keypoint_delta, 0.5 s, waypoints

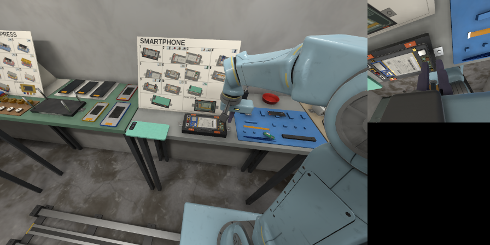R 159 372 380, 1 100 0, 98 -1 -21, 14. Base. Head 8 46. Camera 427, 0 72 69, 100 0 0

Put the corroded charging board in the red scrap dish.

R493502500498500498498500502 B500499500
